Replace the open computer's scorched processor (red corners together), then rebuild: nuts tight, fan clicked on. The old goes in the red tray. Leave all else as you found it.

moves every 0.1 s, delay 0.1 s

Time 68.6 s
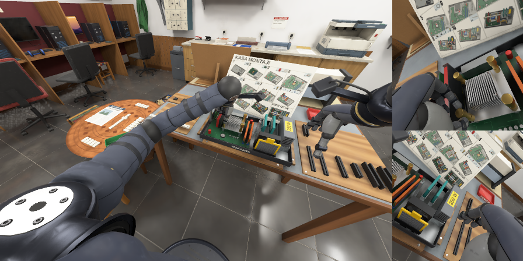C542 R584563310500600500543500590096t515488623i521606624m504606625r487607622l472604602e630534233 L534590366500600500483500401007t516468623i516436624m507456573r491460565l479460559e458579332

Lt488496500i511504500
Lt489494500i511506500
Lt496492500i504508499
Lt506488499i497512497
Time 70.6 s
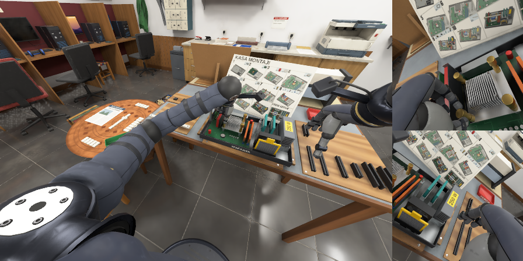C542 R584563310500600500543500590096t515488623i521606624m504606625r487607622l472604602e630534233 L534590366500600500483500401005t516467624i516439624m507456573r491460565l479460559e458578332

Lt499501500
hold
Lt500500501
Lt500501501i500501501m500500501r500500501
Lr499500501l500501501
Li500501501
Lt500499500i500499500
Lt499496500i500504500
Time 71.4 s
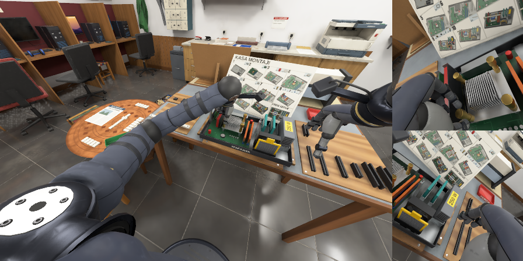C542 R584563310500600500543500590096t515488623i521606624m504606625r487607622l472604602e630534233 L534590366500600500483500401009t516470624i515435625m507456574r490460566l478461559e459578332

hold
Lt499496500
Lt500496500i500504500
Lt500499500i500501500
Lt501493498i501507498m500500499r500500499l501499499
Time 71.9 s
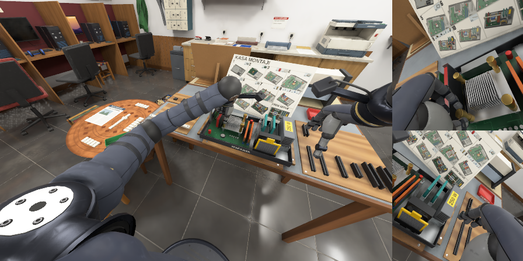C542 R584563310500600500543500590096t515488623i521606624m504606625r487607622l472604602e630534233 L534590366500600500483500401004t515467625i515439626m507456574r490460566l478461559e458578332

Lt501487495i502513495m500500497r500500497l501500497
Lt502484494i503516494
Lt502484494i503516494m500500497r500500497l501500497
Lm500500497r500500497l501499497
Lm500500497
Lm500500497r500500497l500500498
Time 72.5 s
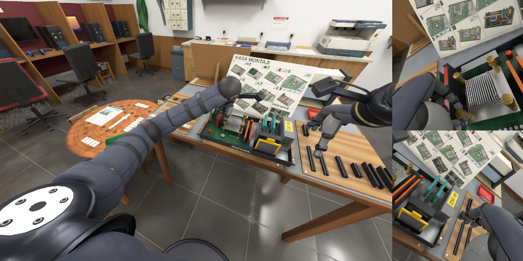C542 R584563310500600500543500590096t515488623i521606624m504606625r487607622l472604602e630534233 L534590366500600500483500401002t515465624i516440625m507456569r490460561l479460555e458579332

Lm500500497r500499497l500500498
hold
Lm500500497r500499498l500499498
hold
hold
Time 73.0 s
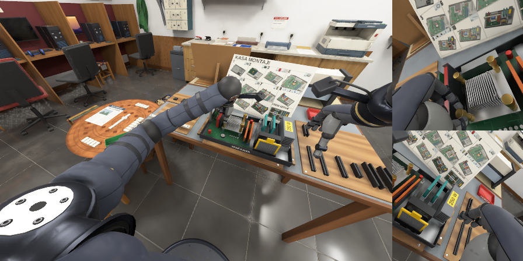C542 R584563310500600500543500590096t515488623i521606624m504606625r487607622l472604602e630534233 L534590366500600500483500401002t515465624i516440625m507456564r490459557l478459552e458579332

Lm500499498r500499499l500499499
hold
hold
Lt502484495r500499499
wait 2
Lt502486495i502513495m500500501r500500501l500500501
Lt500501499i500499499m500500502r500501502
Lt499505500i501495500m500500503r500501503l500501502
Lt496504500i504496500l501501502
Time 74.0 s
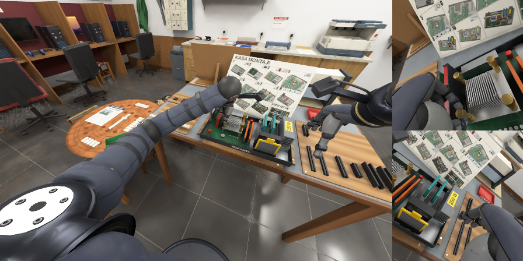C542 R584563310500600500543500590096t515488623i521606624m504606625r487607622l472604602e630534233 L534590366500600500483500401003t515466624i516440625m507455564r490458557l478459552e458578332

Lt491500500i508500500m500500502r500500502l501501502
Lt489496500i511504500m500500502r500500502
Lt490494500i509506500l500500501
Lt498492500i502508500m500500502l500500501
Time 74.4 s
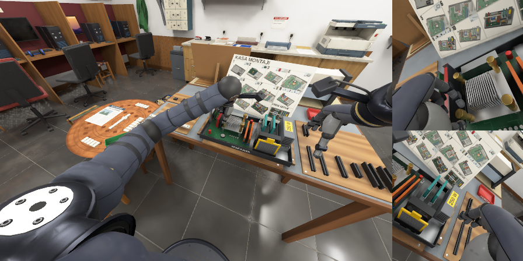C542 R584563310500600500543500590096t515488623i521606624m504606625r487607622l472604602e630534233 L534590366500600500483500401006t507468624i524438625m507455566r490459560l479460554e459578332

Lt507487498i495512497r500500501l500500501
Lt513484496i492516494
Lt516489498i495511496r500500501l500500501
hold
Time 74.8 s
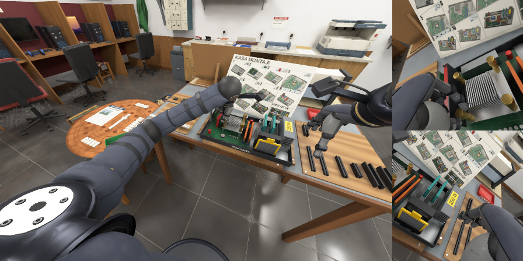C542 R584563310500600500543500590096t515488623i521606624m504606625r487607622l472604602e630534233 L534590366500600500483500401000t505461624i525445624m507455568r490459561l478460555e459578332

Lt515489497m500500501
Lt514487495i496512494
Lt513485494i495514493r500501501
hold
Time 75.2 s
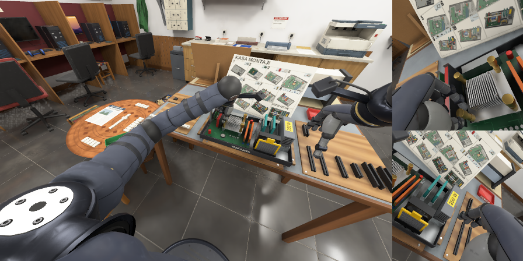C542 R584563310500600500543500590096t515488623i521606624m504606625r487607622l472604602e630534233 L534590366500600500483500401000t509463624i524444625m507455569r490459562l478460556e459578332

Lt512482493
Li499516493
hold
Lt503500500i497499500
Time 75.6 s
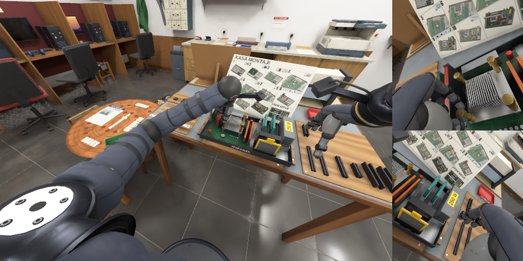C542 R584563310500600500543500590096t515488623i521606624m504606625r487607622l472604602e630534233 L534590366500600500483500401002t513465624i519441625m507455569r490460563l478460556e459578332

Lt502503500i498496500
Lt501504499i498495499
Lt499503499i501497499
Lt493501499i506499500
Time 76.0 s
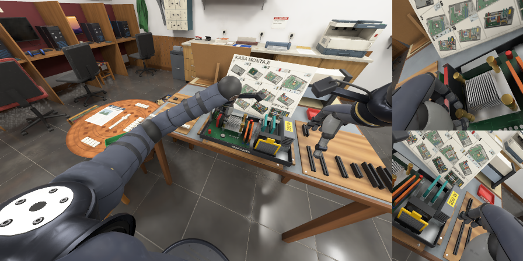C542 R584563310500600500543500590096t515488623i521606624m504606625r487607622l472604602e630534233 L534590366500600500483500402007t516468624i516437625m507455569r490460563l478460556e458578332

Lt489497500i511503501
Lt488494500i511506500
Lt494492500i506507499
Lt503489499i499511498
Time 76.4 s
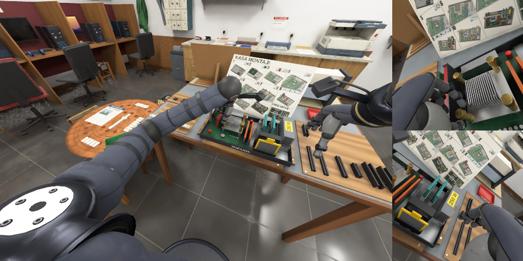C542 R584563310500600500543500590096t515488623i521606624m504606625r487607622l472604602e630534233 L534590366500600500483500401005t506467624i526439625m507455569r490460563l478460556e459578332

Lt511485497i494515495
Lt513484496i493516494
Lt515490498i495510496
Lt514489497
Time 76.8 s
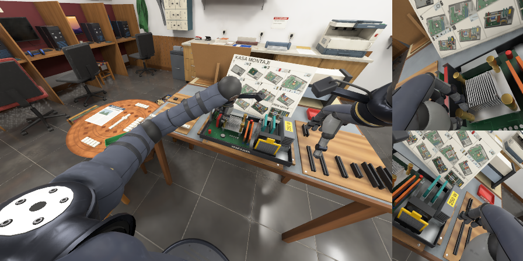C542 R584563310500600500543500590096t515488623i521606624m504606625r487607622l472604602e630534233 L534590366500600500483500401000t506461624i525446624m507455569r490460563l478460556e459578332

Lt515488496i496511495
Lt514486495i496512494
Lt513485494i495513493
Lt513483493i496515493
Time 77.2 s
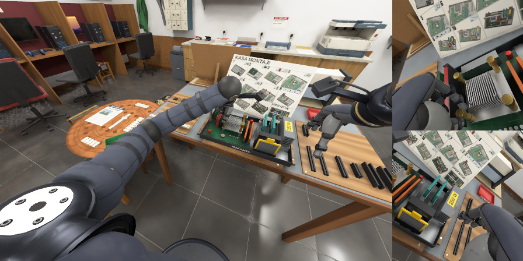C542 R584563310500600500543500590096t515488623i521606624m504606625r487607622l472604602e630534233 L534590366500600500483500401000t509464624i523444625m507455569r490460563l478460556e459578332

hold
Lt510481492
Li500517493
Lt502501500i497497500
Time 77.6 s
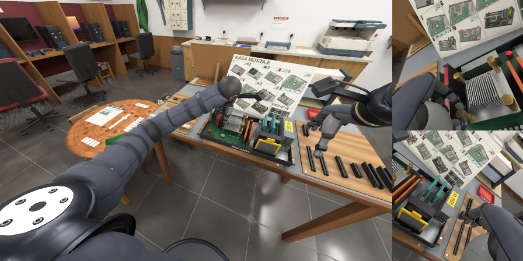C542 R584563310500600500543500590096t515488623i521606624m504606625r487607622l472604602e630534233 L534590366500600500483500401002t514466624i519441625m507455569r490460563l478460556e459578332

Lt501504500i497494500
Li500495500
Lt495502500i504497500
Lt490499500i509501500
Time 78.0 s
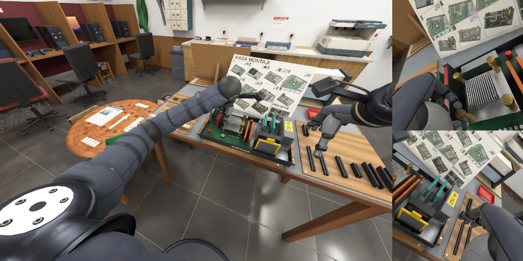C542 R584563310500600500543500590096t515488623i521606624m504606625r487607622l472604602e630534233 L534590366500600500483500401008t516469624i515437625m507455569r490460563l478460556e458578332

Lt487495500i511505500
Lt491493500i509507500
Lt499490499i502509499
Lt509486497i496513496
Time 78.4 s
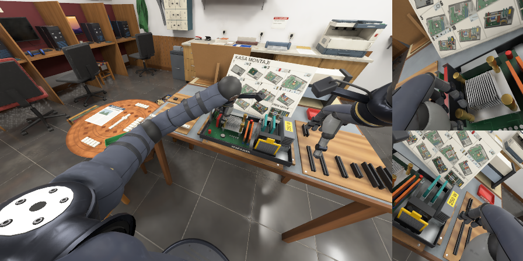C542 R584563310500600500543500590096t515488623i521606624m504606625r487607622l472604602e630534233 L534590366500600500483500401003t503466624i527440625m507455569r490460563l478460556e458578332

Lt514484496i493516494
Lt515490498i494511496
hold
Lt514489497
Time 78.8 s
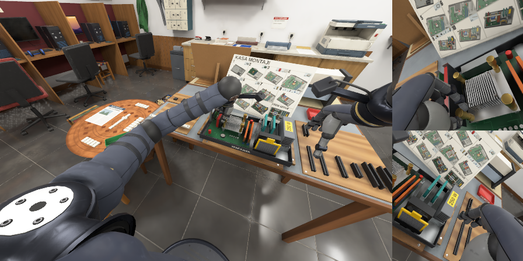C542 R584563310500600500543500590096t515488623i521606624m504606625r487607622l472604602e630534233 L534590366500600500483500401000t506461624i525445625m507455569r490460563l478460556e459579332

Lt514486495i497512494
Lt513485494i497514493
Lt513483493i497515493
Lt511482493i497516493
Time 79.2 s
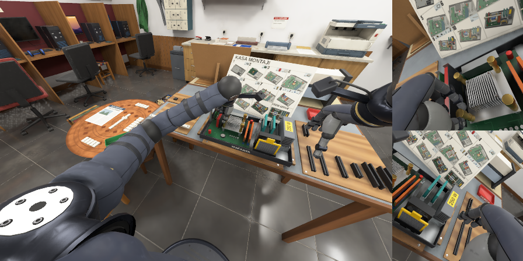C542 R584563310500600500543500590096t515488623i521606624m504606625r487607622l472604602e630534233 L534590366500600500483500401000t510464625i522443625m507455569r490460563l478460556e459578332

Lt511481492
hold
Lt503500499i497498500
Lt502503500i498496500
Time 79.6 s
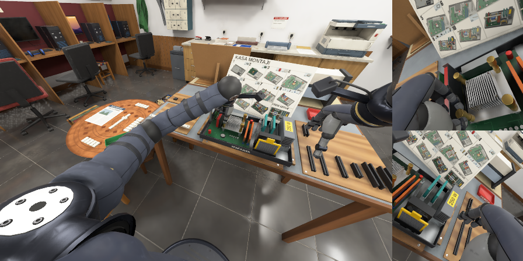C542 R584563310500600500543500590096t515488623i521606624m504606625r487607622l472604602e630534233 L534590366500600500483500401003t515466624i517441625m507455569r490460563l478460556e458578332

Lt501504500i499495500
Lt498503500i503497500
Lt492500500i508500500
Lt487496500i511504500
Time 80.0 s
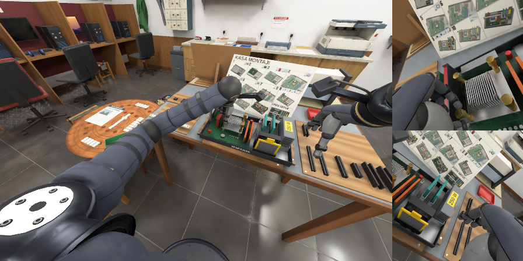C542 R584563310500600500543500590096t515488623i521606624m504606625r487607622l472604602e630534233 L534590366500600500483500401009t515470624i517436625m507455569r490460563l478460556e458578332

Lt488494500i510506500
Lt495492499i504507499
Lt505488498i497511497
Lt512484497i493516495
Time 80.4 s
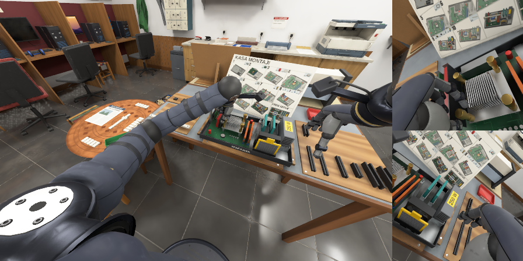C542 R584563310500600500543500590096t515488623i521606624m504606625r487607622l472604602e630534233 L534590366500600500483500401001t503464624i528442625m507455569r490460563l478460556e459578332

Lt515489498i494512496
Lt515490498
Lt515489497
Lt514487495i496512494
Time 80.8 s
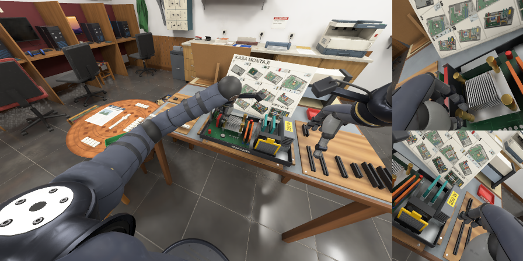C542 R584563310500600500543500590096t515488623i521606624m504606625r487607622l472604602e630534233 L534590366500600500483500401000t507462625i524445625m507455569r490460563l478460556e458578332

Lt513485494
Lt513484494i497514493
Lt512482493i498516493
Li498516493
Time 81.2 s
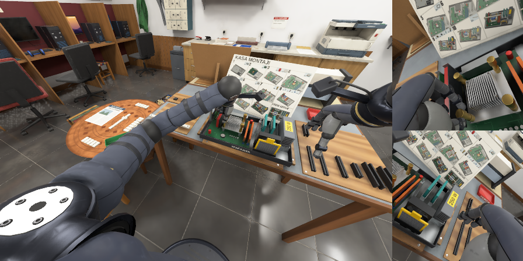C542 R584563310500600500543500590096t515488623i521606624m504606625r487607622l472604602e630534233 L534590366500600500483500401001t511465624i521442625m507455569r490460563l478460556e458578332

Lt509481492i498517493
Lt501499499i497499500
Lt499502499i499497500
Lt498504499i500495500
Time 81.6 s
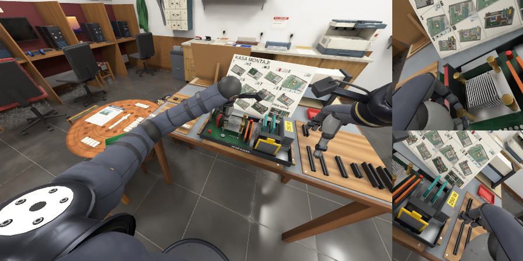C542 R584563310500600500543500590096t515488623i521606624m504606625r487607622l472604602e630534233 L534590366500600500483500401003t519466624i516441625m507455569r490460563l478460556e458578332

Lt497503500i501496500
Lt493501500i506498500
Lt489497500i510502500
Lt487494500i511506500
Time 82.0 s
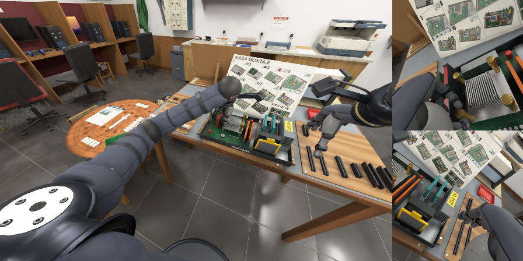C542 R584563310500600500543500590096t515488623i521606624m504606625r487607622l472604602e630534233 L534590366500600500483500401009t514470624i517436625m507455569r490460563l478460556e458578332

Lt492493500i507507500
Lt501490499i500510498
Lt510486497i494514495
Lt514484496i493516493
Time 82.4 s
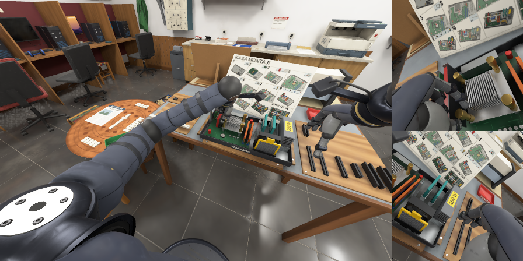C542 R584563310500600500543500590096t515488623i521606624m504606625r487607622l472604602e630534233 L534590366500600500483500401000t503463624i528444625m507455569r490460563l478460556e458578332

Lt515491498i495511496
Lt514491498
Lt514489497i495512495
Lt512487495i495514493
